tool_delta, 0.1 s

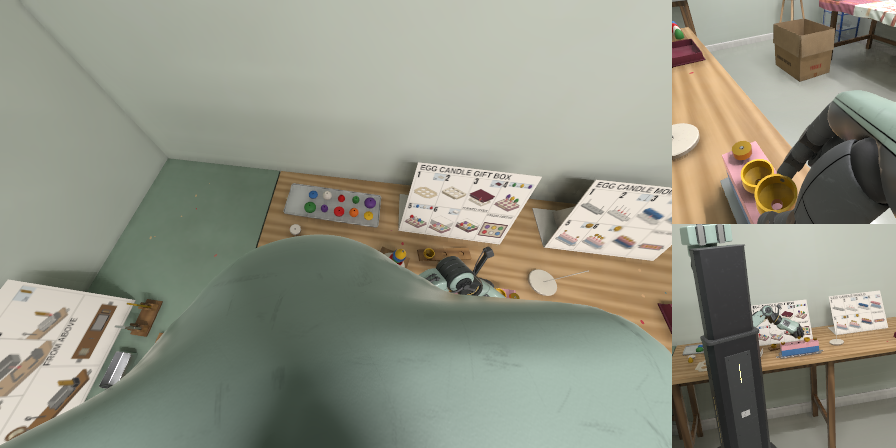R 496 748 123, 48 81 33, 57 0 -83, 20, tips 19 28 149, 20 81 150, 9 54 76, -13 52 67. Base. Camera 1684, 0 90 44, 100 0 0

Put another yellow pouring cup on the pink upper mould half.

R495500507500500500485t501508498i501492498m500500500r500500500 B500500500
